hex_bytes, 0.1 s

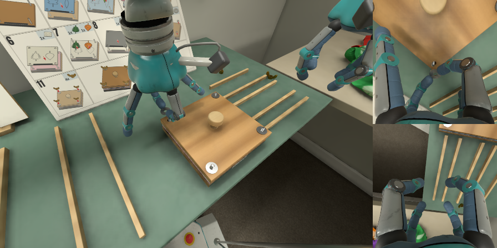R 247 148 243, 1 100 0, 0 0 100, 52, tips 0 -32 123, 32 0 123, 0 33 123, -33 0 123. L -39 208 205, 4 100 3, 59 0 -81, 15, tips 0 14 110, 87 0 116, 0 -14 111, -79 0 120. Base. Head -20 50. Camera 1076, 0 77 64, 100 0 0

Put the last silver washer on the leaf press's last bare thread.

80080080080080080097A8008008008008008008008008008008008007FF802804800800800FFF800800800800800800800800800800800800800800800800800
